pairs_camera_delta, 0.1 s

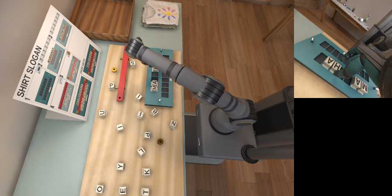R 49 -163 793, -5 18 98, 100 7 4, 26, tips 12 12 104, 13 65 106, 5 36 57. Base. Camera 739, 7 -37 -93

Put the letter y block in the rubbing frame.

position x=-7 y=+14 z=-40 rotation rx=+0.2 ry=-4.0 rz=-9.7 grip=+1 thumb thumb_x=+1 thumb_y=+0 thumb_z=+0 index index_x=+0 index_y=+0 index_z=+0 middle middle_x=+0 middle_y=+1 middle_z=+5 | base forward=+0 left=+0 turn_left=+0.0
